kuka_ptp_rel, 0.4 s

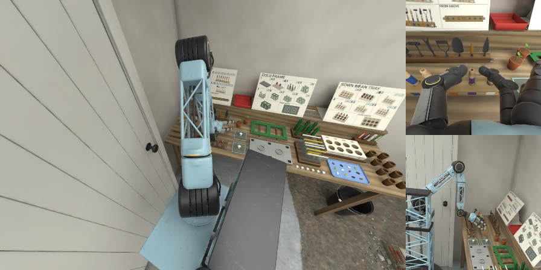R joints 59 44 -13 138 7 -68 103, 237 -635 129, 17 -91 -38, -99 -16 -4, 24, tips 0 -25 176, 30 124 157, 0 22 178, -30 124 158. Torso joints 565. Base. Head -63 49. Camera -24 133 873, 30 -59 -75, -89 -45 0

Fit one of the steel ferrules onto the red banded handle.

PTP_REL {A1 3.69, A2 -10.78, A3 2.44, A4 -0.25, A5 -1.02, A6 30.17, A7 5.25}
GRIP(23.6)
